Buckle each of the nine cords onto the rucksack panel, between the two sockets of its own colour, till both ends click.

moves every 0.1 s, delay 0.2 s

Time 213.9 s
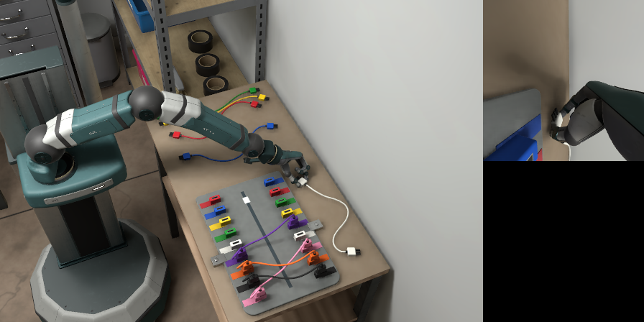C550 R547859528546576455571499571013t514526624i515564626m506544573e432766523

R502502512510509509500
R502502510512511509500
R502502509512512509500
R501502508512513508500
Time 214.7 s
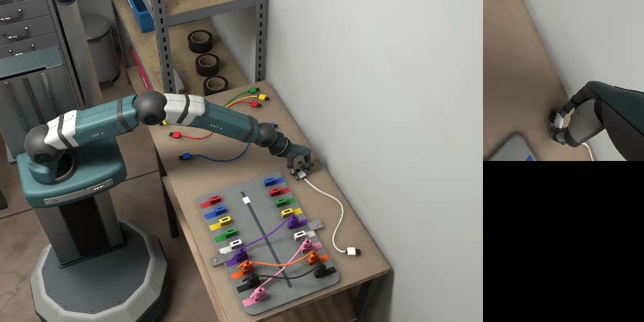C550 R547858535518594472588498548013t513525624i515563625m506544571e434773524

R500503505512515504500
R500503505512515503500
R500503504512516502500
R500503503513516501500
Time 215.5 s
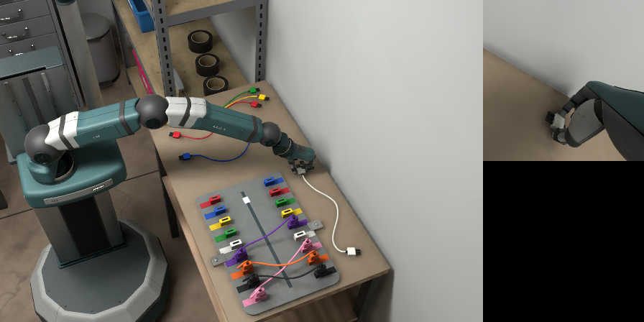C550 R548858539503600504600497504013t511526624i516564626m506544571e435775524

R499504503513515498500
R498505502513515497500
R498505502513515497500
R498506503514514496500
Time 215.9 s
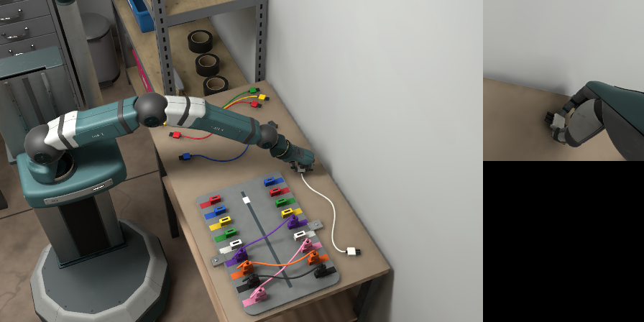C550 R548858540508597521598496482012t512527624i516564626m506544571e434773524

R498506503514513495500
R497506503514513494500
R497507503514512493500
R497507503514511492500
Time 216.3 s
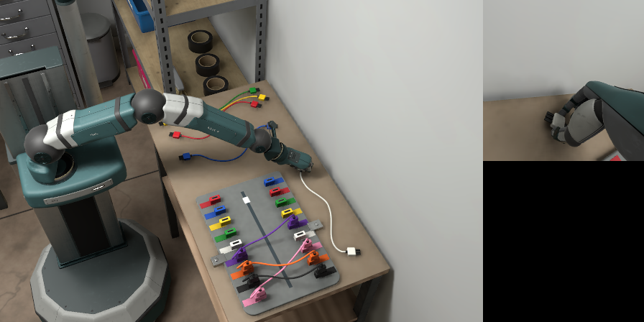C550 R547858541520591537592496461012t513528624i516565626m506544571e433769523

R498507504514511492500
R498507503515510492500
R498507503515509491500
R498506503514508491500
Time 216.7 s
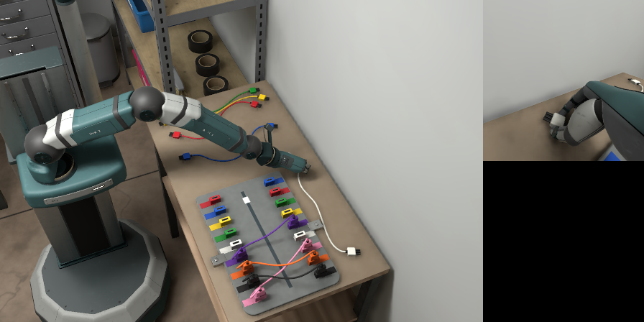C550 R547858543536579550584496446012t516528624i516565626m506544571e432767524

R498506503513507492500
R499505502511505494500
R499504501508504496500
R499504501505502498500
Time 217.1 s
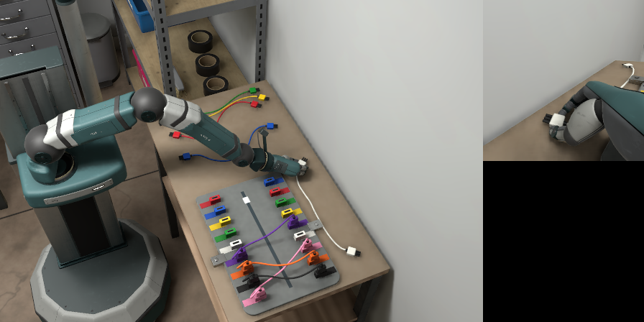C550 R547859544552561559576498435012t517528624i516565626m506544571e433769524

hold
R500503501500500500500
hold
Rt499505499i500493498
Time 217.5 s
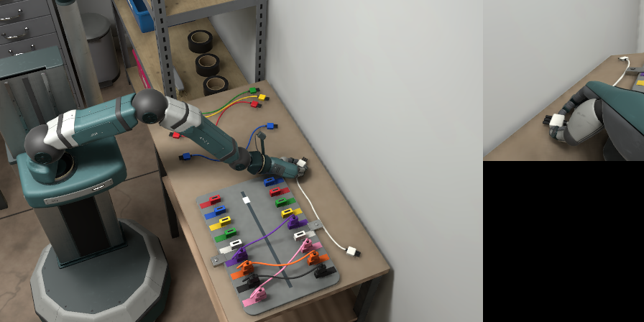C550 R547859545557554562574500432012t516527624i516565626m506544571e433770524

Rt500515496i502483495m500500498
R500501501t501527491i504472489m500500497
R500492498t503533487i506467485m500500497
R502480493499501501500m500500497
R503465487t503530488i503471486m500500497
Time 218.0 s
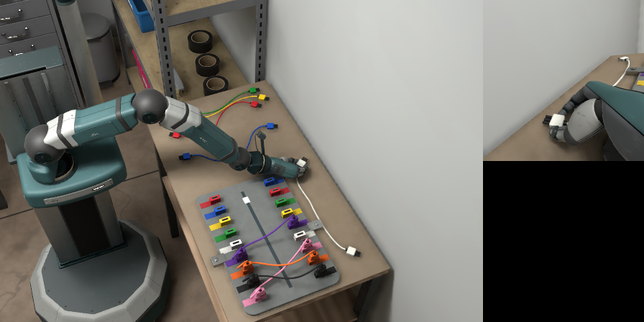C550 R547859545557554562574500433011t516528624i516563626m506544569e433770524

R503456483499502501500t503523492i504478491m500500497
R505452478499503501500t501516496i502485495m500500497
R506451474499503501500t502515496m500500497
R507453471499504501500m500501498
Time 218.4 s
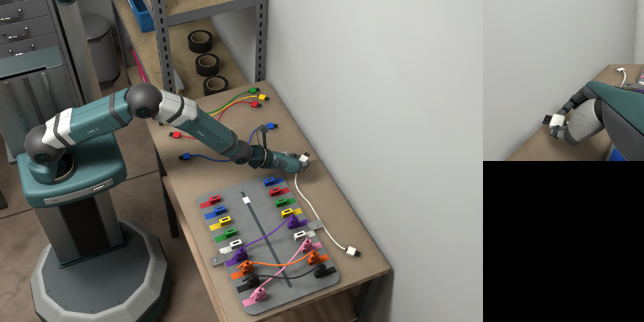C550 R548846540557556560572500431010t515528624i517563626m506544566e430761522

R507454468499504502500t502516495
R508455466498504502500
R508456465498504501500
R508458464498505501500
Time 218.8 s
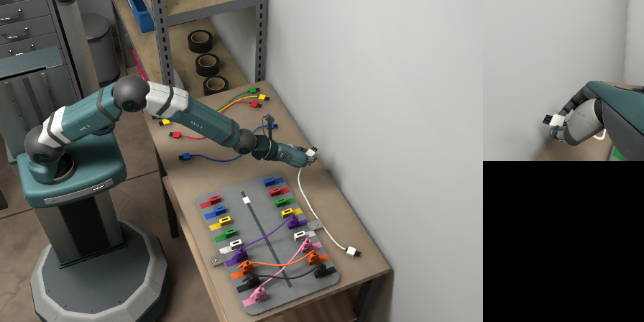C550 R551826527559558556568500427011t516528624i515563625m506545563e424751517

R508458464499505501500
R508457463499505502500
R508457464498504502500
R507457464498504501500
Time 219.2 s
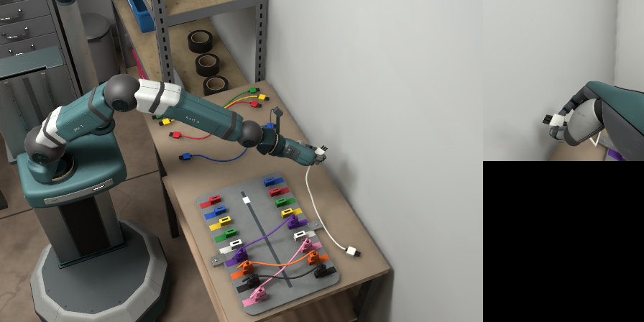C550 R554807512562560551564500423011t516528624i515563625m506545563e420747512

R506455466499504501500
R503452471499504501500
R499450477499503501500
R493447488
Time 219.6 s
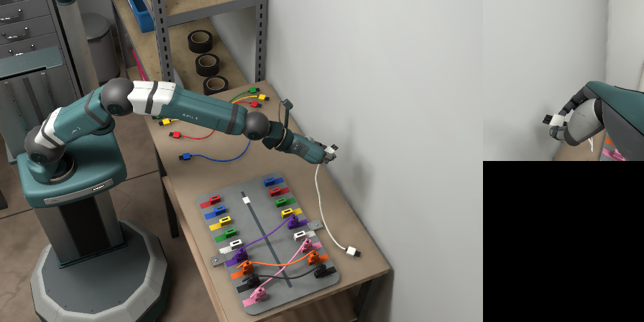C550 R558788497563563546559500419011t516528624i515563625m506545563e419746507

R487447497
R481449508499499500500
R475454517499498500500
R469462524500497500500t500516495
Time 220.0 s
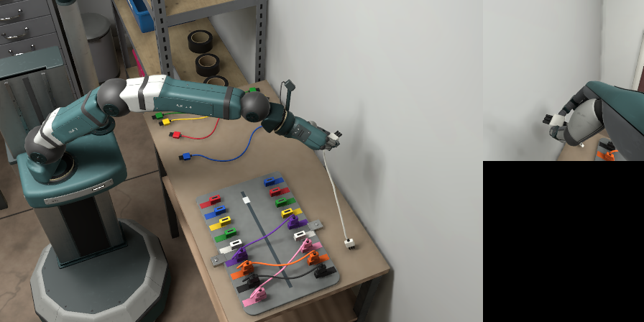C550 R555766491564564544557500418011t516528624i515563625m506545563e417744506

R464470528500497500500
R460480532500496501500t500518495i503483494
R458489534500496501500t502521494i504480493
R460495532500495500500t502524492i504476491
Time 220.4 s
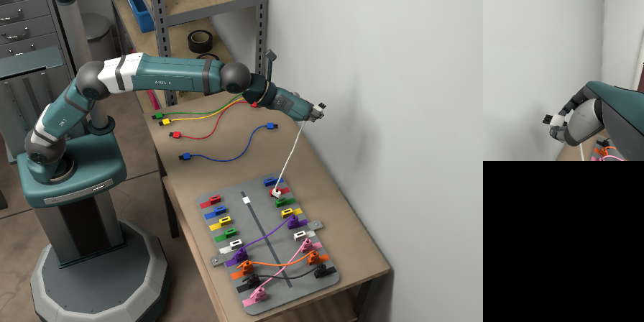C550 R542749500562564546560499420011t515528624i515563625m506545563e404732510

R464498529500496501500t503528490i504474489
R473500523500496501500t503530488i505471487
R482500516t504533486i506468485
R491500509t504530488i503470486
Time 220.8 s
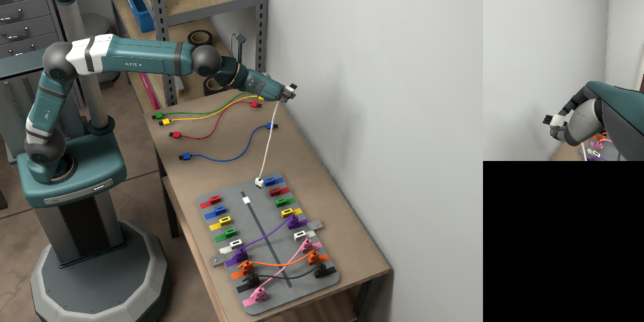C550 R525746514559564550565499424011t515528624i515563625m506545563e386721514

R497500504t503522492i503477491m500501499
Rt503515496i502484495
hold
hold
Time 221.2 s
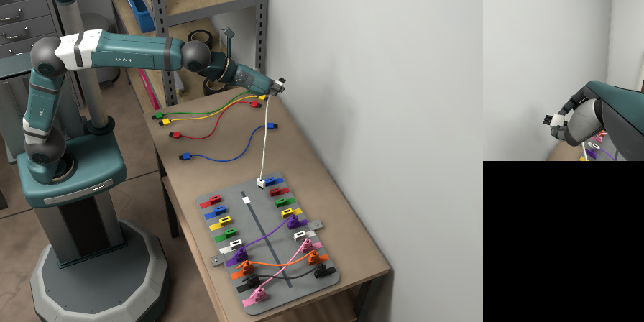C550 R520746518558564551567500425011t514529624i516563625m506545563e380720515

R500500500500500500500
R500500500
R500503500
R499516500
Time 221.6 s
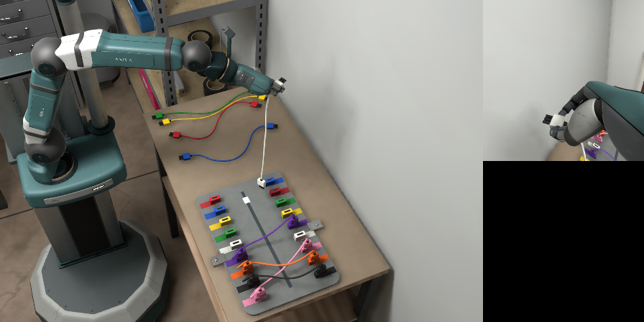C550 R520746518557564551567500425012t515528624i515563626m507546562e381720515

R500530500
R500536500
R500536500
R499532500
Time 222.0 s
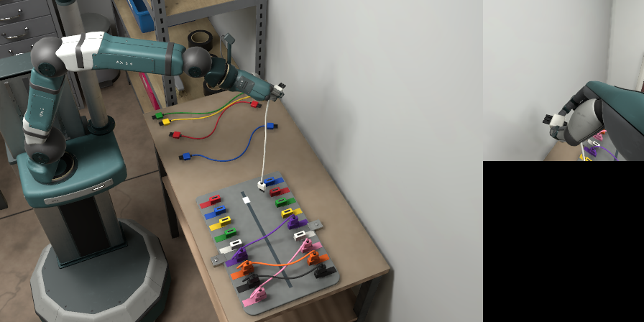C550 R520753518557564551567500426012t515528624i515563626m507546562e381720515

R497526498
R490517494499501501500
R481509488499502501500
R471507482499503501500
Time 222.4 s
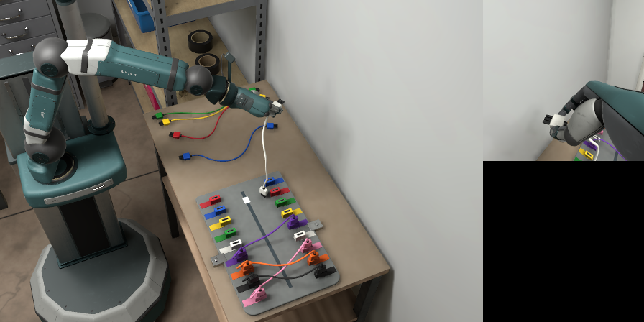C550 R520767518557564551567500425012t515528624i515563626m507546562e382720515

R464509477498504502500
R459510474498504503500t502518495i503483495m500499501
R456512473498505503500t502521493i503480493
R456515473497504504500t502525492i504476491
